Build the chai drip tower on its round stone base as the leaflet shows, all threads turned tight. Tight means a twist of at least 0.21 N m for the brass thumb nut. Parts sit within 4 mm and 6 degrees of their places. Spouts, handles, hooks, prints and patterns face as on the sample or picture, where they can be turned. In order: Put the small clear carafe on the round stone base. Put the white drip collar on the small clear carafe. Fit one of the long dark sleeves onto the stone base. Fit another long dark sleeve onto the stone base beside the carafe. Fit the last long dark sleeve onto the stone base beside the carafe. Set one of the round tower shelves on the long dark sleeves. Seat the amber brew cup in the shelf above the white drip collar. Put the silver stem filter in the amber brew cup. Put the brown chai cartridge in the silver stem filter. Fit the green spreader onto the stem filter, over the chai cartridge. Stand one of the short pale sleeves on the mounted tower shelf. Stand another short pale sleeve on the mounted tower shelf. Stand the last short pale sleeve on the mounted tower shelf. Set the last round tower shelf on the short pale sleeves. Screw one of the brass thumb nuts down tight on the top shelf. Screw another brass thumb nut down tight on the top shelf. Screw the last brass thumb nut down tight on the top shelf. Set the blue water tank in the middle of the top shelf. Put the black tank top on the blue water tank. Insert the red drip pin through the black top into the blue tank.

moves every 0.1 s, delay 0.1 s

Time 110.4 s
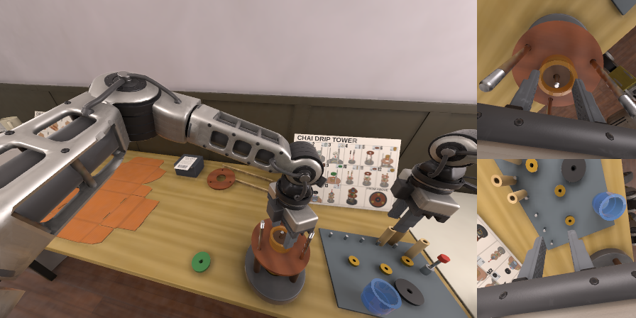C533 R600592311500600500462500408033e621520244 L526596306500600501529501404047e458519311

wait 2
L500494500e500493498
L500487500
L499476500
L497466500
L491458501
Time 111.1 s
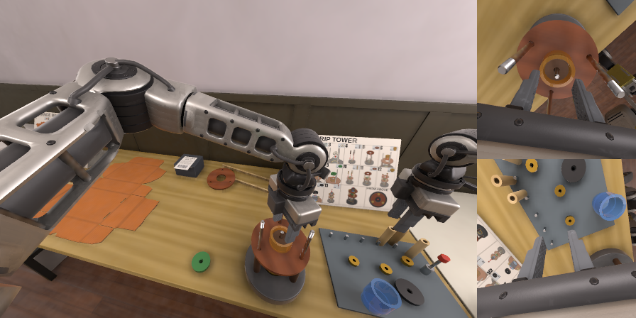C533 R600592311500600500462500408033e621520244 L526588306500600501529501404047e457515310

L484456501
L474463501
L465474502
L457489503
L451501503499500500503
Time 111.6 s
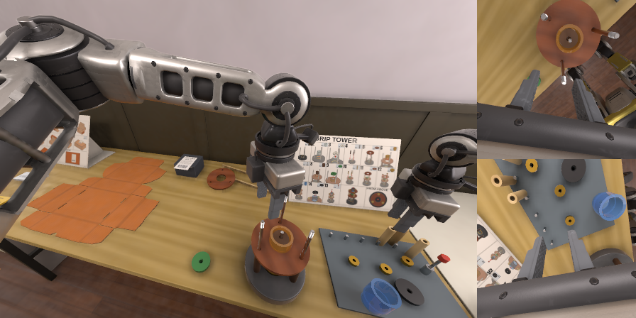C533 R600592311500600500462500408033e621520244 L512569306500600501529501404047e443506308

L449509503e450506492
L450515502500500500510e452508489
L454523502
L457529502499500501513
L464535502
